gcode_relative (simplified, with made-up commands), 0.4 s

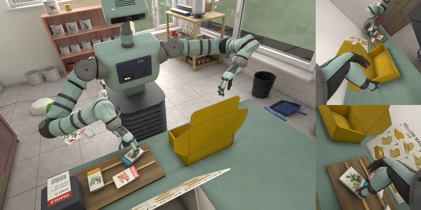R 461 -162 860, 0 0 -100, 91 42 0, 64, tips 13 1 105, 18 78 106, 3 78 105. L 472 299 994, 3 -8 -100, -34 94 -9, 53, tips 13 -7 104, 18 -72 105, 4 -72 105. Base. Camera 1004 -216 1467, -75 27 -60, 41 91 -9

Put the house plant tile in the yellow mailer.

T1 G91 G1 X-0.8 Y0.3 Z-40.3
T2 G91 G1 X0.0 Y0.0 Z0.0 A0.0 B0.0 C0.0 S53.3
